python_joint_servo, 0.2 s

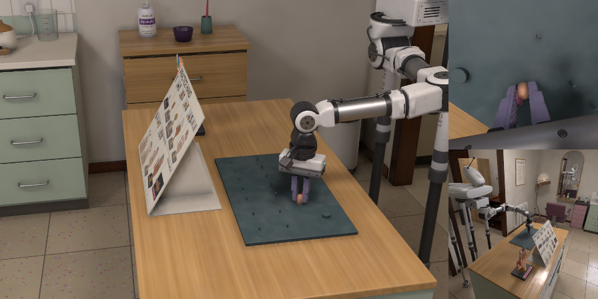R joints -84 91 97 100 -89 -83 -64, 665 292 31, 0 0 -100, 74 -67 0, 16. Torso joints 668. Base. Camera 1308 1527 825, -30 -85 -43, -94 33 0
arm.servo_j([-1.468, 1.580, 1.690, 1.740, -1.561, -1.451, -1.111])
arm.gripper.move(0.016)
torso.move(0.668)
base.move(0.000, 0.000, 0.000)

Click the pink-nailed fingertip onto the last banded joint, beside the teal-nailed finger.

arm.servo_j([-1.469, 1.593, 1.671, 1.751, -1.576, -1.468, -1.102])
arm.gripper.move(0.000)
